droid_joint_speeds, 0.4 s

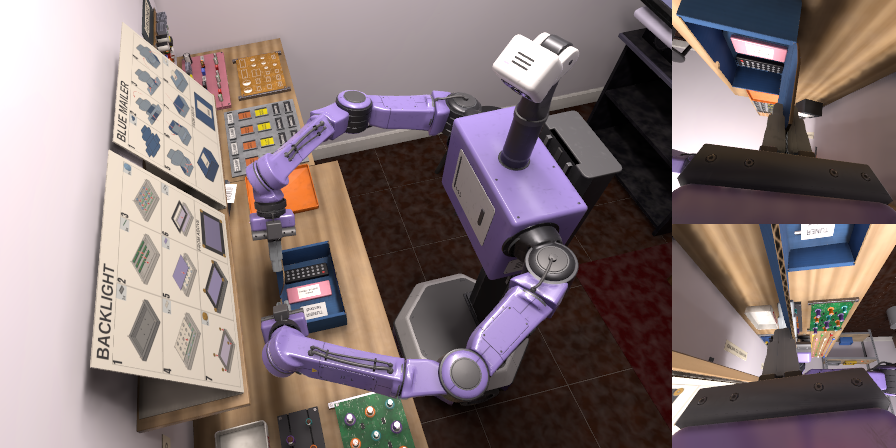R joints 100 13 96 60 -44 -84 -21, 621 59 281, 13 58 -81, -99 1 -15, 0. L joints 80 37 106 64 -30 -89 -43, 630 119 179, 0 -77 -64, 100 0 0, 7. Torso joints 726. Base. Camera 557 615 1184, -8 -57 -82, -97 23 -6

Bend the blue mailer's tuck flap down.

[-0.17, 0.08, -0.02, 0.16, 0.02, 0.03, 0.07, 1.00, 0.00, 0.00, 0.00, 0.00, 0.00, 0.00, 0.00, 1.00, 0.000, 0.000, 0.000, 0.000]
